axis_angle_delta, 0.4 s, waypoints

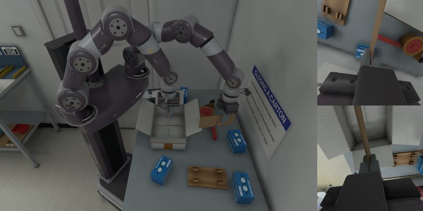R 319 80 238, 0 -1 -100, 87 50 -1, 6. L 546 206 223, 0 -1 -100, -67 74 0, 6. Base. Camera 654 -474 868, -43 61 -66, 83 55 -4

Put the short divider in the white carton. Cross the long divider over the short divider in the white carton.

right position: 0.0 -0.2 -12.1; rotation: 0.79 0.61 -0.04 0.3; gripper: 0.1
left position: -0.4 0.0 0.7; rotation: 0.06 0.36 -0.93 0.3; gripper: 0.0
base: 0.0 0.0 0.0
